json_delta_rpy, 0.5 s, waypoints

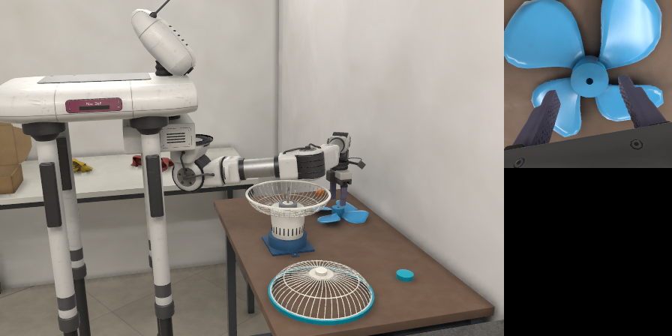R 795 134 65, 0 -1 -100, 7 -100 1, 67. Base. Camera 56 -1466 710, 24 93 -29, 97 -25 -1

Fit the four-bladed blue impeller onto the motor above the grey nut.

{"arm": {"position": {"x": 2.7, "y": -2.9, "z": -30.7}, "rotation": {"roll": 0.8, "pitch": -0.1, "yaw": -0.7}}, "base": {"forward": 0.2, "left": -0.1, "turn_left": 0.0}}
